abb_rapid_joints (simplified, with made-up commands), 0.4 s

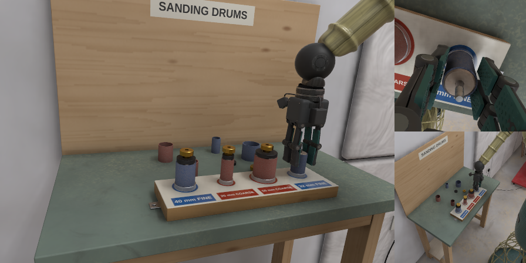R joints 157 49 -4 131 -76 -43 65, 511 -420 940, 0 0 -100, -40 -91 0, 38. Torso joints 672. Camera 198 245 1180, 69 -67 -27, -68 -73 5
MoveAbsJ [156.6,48.9,-4.3,130.6,-75.6,-42.9,65.4], v10, fine, tool0;
g_MoveTo 37.8;
Set_torso [671.6];

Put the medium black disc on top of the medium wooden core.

MoveAbsJ [157.1,48.9,-4.4,130.7,-75.2,-43.1,65.1], v10, fine, tool0;
g_MoveTo 47.1;
